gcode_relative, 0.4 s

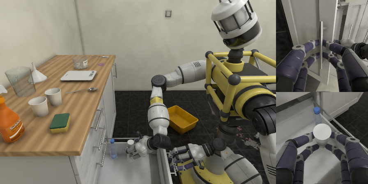R 699 95 194, 62 -36 -69, -50 -87 0, 36, tips 30 -30 234, 29 32 235, -29 26 233, -29 -25 233. L 404 198 219, 88 11 -47, 46 6 88, 0, tips 30 6 232, 29 -12 237, -29 -9 235, -29 9 233. Camera 561 958 1188, 9 -87 -48, -99 -11 0

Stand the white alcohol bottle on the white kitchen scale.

T1 G91 G1 X3.7 Y-4.0 Z29.8 A-0.1 B1.0 C1.0 S21.0
